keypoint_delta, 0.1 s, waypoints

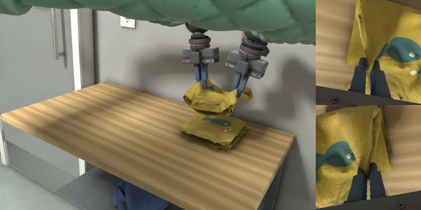R 262 297 878, -15 98 10, 82 18 -54, 7. L 162 295 943, 14 99 -9, 82 -17 -54, 9. Base. Camera 1283, 2 37 93, 100 -5 0

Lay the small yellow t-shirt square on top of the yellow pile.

R499509498505502499497500503 L499509499497501502504500498 B500500500
